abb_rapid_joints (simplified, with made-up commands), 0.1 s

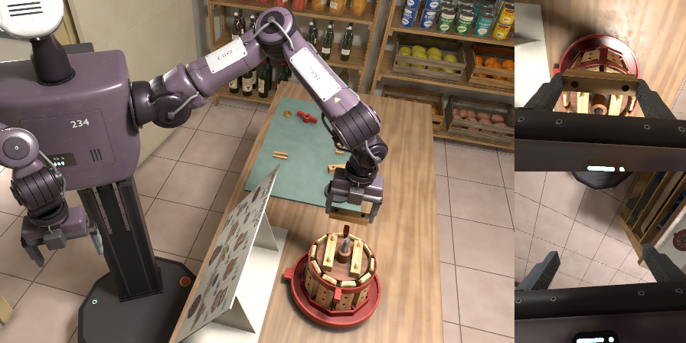R joints 153 13 -125 131 -37 36 -154, 319 -33 1098, 0 0 -100, 0 100 0, 110. L joints 2 121 -23 89 -69 31 57, 350 608 1081, 0 0 -100, 51 86 0, 93. Torso joints 783. Base. Camera 923 202 1856, -69 20 -70, 27 96 2
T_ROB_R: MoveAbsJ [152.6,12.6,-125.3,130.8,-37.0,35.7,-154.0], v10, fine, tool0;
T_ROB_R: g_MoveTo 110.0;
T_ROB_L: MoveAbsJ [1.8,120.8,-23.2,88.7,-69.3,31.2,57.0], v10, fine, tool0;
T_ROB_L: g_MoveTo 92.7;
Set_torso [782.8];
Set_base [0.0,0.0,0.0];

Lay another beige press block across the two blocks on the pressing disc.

T_ROB_R: MoveAbsJ [152.4,12.7,-126.1,130.4,-37.0,35.6,-154.9], v40, fine, tool0;
T_ROB_L: MoveAbsJ [0.6,120.8,-21.9,88.6,-69.4,31.2,57.5], v60, fine, tool0;
T_ROB_L: g_MoveTo 83.3;
Set_base [-0.5,0.4,0.0];
